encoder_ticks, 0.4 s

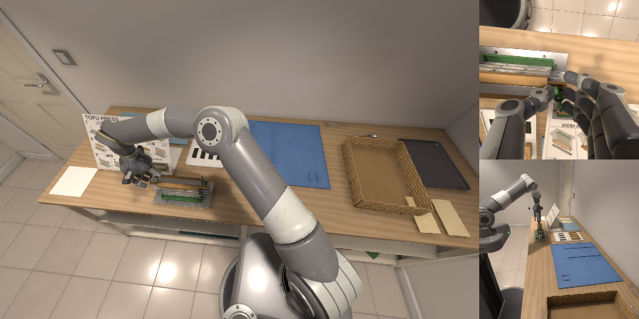R joints -43 60 43 68 -63 78 -31, 337 630 156, 0 0 -100, -11 99 0, 11, tips 0 -18 176, 30 16 178, 0 16 178, -30 16 178. Torso joints 874. Base. Head 10 55. Camera 11 170 872, 57 10 -82, 17 -99 0
1557,2736,2542,2827,1335,2936,1697,11,0,-18,176,30,16,178,0,16,178,-30,16,178,874,0,0,2048,2161,2673

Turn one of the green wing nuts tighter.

1542,2735,2518,2812,1357,2934,1848,9,0,-16,175,30,16,179,0,16,179,-30,11,176,874,0,0,2048,2161,2673
